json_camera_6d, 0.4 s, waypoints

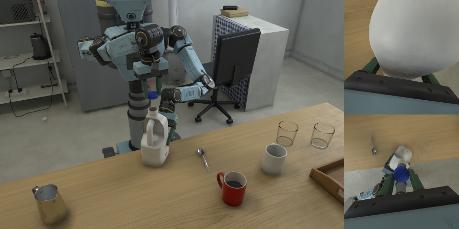R -72 -78 994, 1 84 54, -89 25 -38, 41. L -63 106 1138, -28 91 -31, -93 -18 31, 90. Camera 784, -2 -84 -54
{"right": {"position": [-0.072, -0.078, 0.994], "rotation": [0.453, 0.480, -0.751, -0.892, 0.252, -0.376], "gripper": 0.041}, "left": {"position": [-0.063, 0.106, 1.138], "rotation": [-0.228, -0.380, -0.896, -0.932, -0.183, 0.314], "gripper": 0.090}}

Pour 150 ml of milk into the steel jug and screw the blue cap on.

{"right": {"position": [-0.073, -0.078, 0.993], "rotation": [0.455, 0.479, -0.751, -0.890, 0.257, -0.376], "gripper": 0.031}, "left": {"position": [-0.064, 0.106, 1.138], "rotation": [-0.229, -0.382, -0.896, -0.930, -0.185, 0.316], "gripper": 0.080}}
